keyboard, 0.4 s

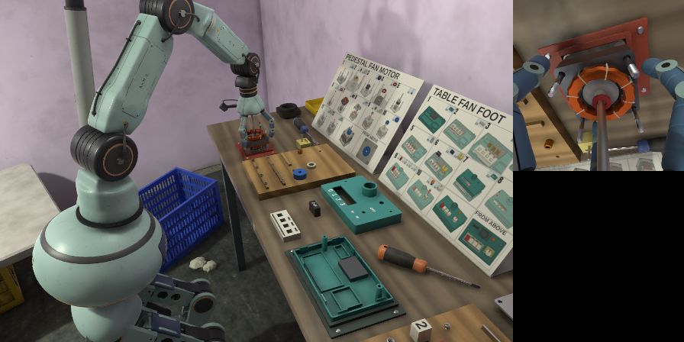R -65 573 1244, 1 100 1, 48 -1 88, 108, tips 0 -66 147, 52 31 147, -52 30 147. Base. Camera 633, -5 50 87, 100 9 0

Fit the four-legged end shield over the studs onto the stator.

> d3 r61 s5 x26 thumb 0 19 0 index -16 -10 0 middle 16 -9 0
